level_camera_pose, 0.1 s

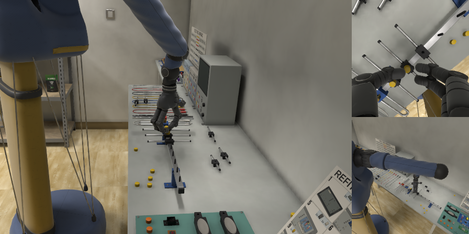R -6 563 1273, 0 100 -1, -67 -1 -74, 20, tips 0 -22 158, 15 20 160, -15 20 160. Base. Camera 676, 2 37 93, 100 -6 0
R498641568500600499433499426020t500500500i500500500m500500500 B500500500

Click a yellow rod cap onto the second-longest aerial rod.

R497642567500600499433499426020
